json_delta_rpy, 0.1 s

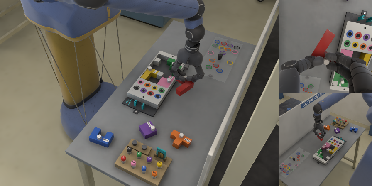R 745 -29 965, -2 0 -100, -95 -32 2, 4, tips 0 -16 158, 15 9 159, -15 13 160. Base. Camera 1200 -902 1916, -43 52 -74, 76 65 1

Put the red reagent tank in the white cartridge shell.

{"arm": {"position": {"x": -16.9, "y": 6.8, "z": 0.6}, "rotation": {"roll": -0.1, "pitch": -0.1, "yaw": -6.9}, "grip": 0.00}}
